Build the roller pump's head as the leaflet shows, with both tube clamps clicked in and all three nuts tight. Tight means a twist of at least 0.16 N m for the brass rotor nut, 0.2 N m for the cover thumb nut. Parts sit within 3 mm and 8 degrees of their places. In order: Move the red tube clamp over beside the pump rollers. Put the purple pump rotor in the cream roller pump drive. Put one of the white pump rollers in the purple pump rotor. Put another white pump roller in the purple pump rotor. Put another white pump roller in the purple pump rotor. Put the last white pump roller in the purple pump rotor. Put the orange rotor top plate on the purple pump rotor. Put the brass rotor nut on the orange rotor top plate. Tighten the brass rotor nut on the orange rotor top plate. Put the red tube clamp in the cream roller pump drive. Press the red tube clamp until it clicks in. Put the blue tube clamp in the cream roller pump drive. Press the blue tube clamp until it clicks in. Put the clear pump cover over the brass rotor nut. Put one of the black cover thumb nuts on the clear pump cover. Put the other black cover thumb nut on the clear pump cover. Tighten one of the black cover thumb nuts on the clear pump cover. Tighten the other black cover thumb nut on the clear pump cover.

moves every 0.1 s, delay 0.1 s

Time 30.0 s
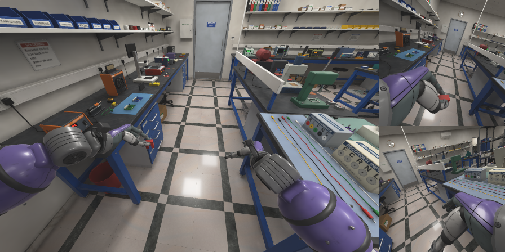C536 R541598342453568556577500564096t515488623i521606624m504606625r487607622e592595248 L452584334568568526535500406003t515466624i516440625m507455563r490457556e379564241 E501536

E413496
hold
hold
hold
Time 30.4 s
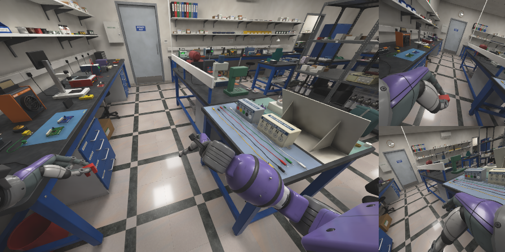C535 R498599349436568536549500587096t515488623i521606624m504606625r487607622e579595279 L418585310555568548566500425003t515466624i516440625m507455563r490457556e383564198 E481536

hold
hold
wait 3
B503500500
B506500500
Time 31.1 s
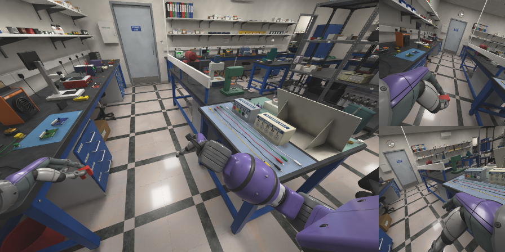C535 R496599349436568535548500588096t515488623i521606624m504606625r487607622e578595280 L416585309554568549567500426003t515466624i516440625m507455563r490457556e383564196 E480536

B510500500
B514500500
B518500500
B522500500
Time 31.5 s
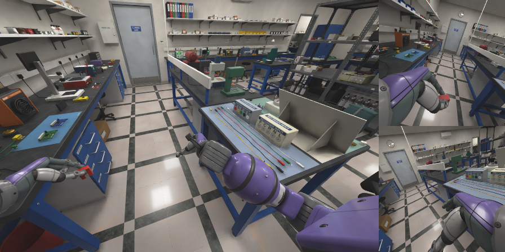C535 R496599349436568535548500588096t515488623i521606624m504606625r487607622e578595280 L416585309554568549567500426003t515466624i516440625m507455563r490457556e383564196 E480535

B526500500
B530500500
B532500500
B535500500
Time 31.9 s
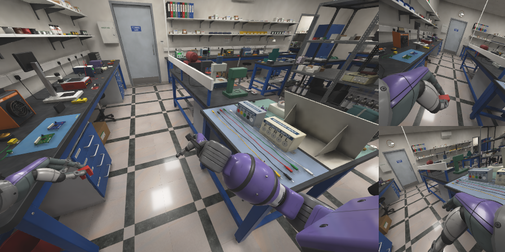C535 R496599349436568535548500588096t515488623i521606624m504606625r487607622e579595279 L416585309554568549567500426003t515466624i516440625m507455563r490457556e384564195 E480535

B539500500
B543500501
B546500501
B549500500
